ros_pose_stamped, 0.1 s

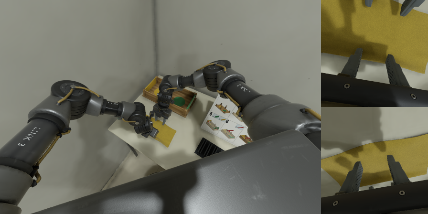R 488 -122 43, -18 20 -96, -75 -66 0, 49. L 425 -51 42, 18 -20 -96, -74 -67 0, 47. Head -16 55. Camera 120 -21 752, 55 -16 -82, -28 -96 0
right_pose: {position: {x: 0.4881, y: -0.1223, z: 0.0428}, orientation: {x: -0.902, y: 0.408, z: 0.126, w: 0.056}}
right_gripper: {position: 0.0488}
left_pose: {position: {x: 0.4254, y: -0.0511, z: 0.0422}, orientation: {x: 0.905, y: -0.402, z: 0.125, w: 0.053}}
left_gripper: {position: 0.0467}
head: {pan: -0.280, tilt: 0.958}

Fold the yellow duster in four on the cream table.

right_pose: {position: {x: 0.4889, y: -0.1219, z: 0.0387}, orientation: {x: -0.902, y: 0.408, z: 0.126, w: 0.056}}
left_pose: {position: {x: 0.4258, y: -0.0504, z: 0.0381}, orientation: {x: 0.906, y: -0.401, z: 0.125, w: 0.054}}
